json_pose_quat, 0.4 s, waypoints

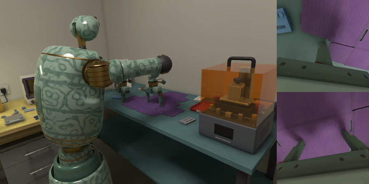R 554 -46 15, 0 0 -100, 9 -100 0, 108. L 425 156 13, 0 8 -100, 10 -99 -8, 0. Base. Camera -166 -934 435, 53 80 -28, 82 -57 -7
{"right": {"position": [0.554, -0.046, 0.015], "rotation": [0.000, 0.999, 0.045, 0.000], "gripper": 0.108}, "left": {"position": [0.425, 0.156, 0.013], "rotation": [0.042, -0.998, -0.048, -0.002], "gripper": 0.000}, "base": [0.000, 0.000, 0.000]}

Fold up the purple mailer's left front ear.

{"right": {"position": [0.554, -0.047, 0.010], "rotation": [0.004, 0.999, 0.046, -0.002]}, "left": {"position": [0.426, 0.145, 0.011], "rotation": [0.042, -0.998, -0.048, -0.001]}}
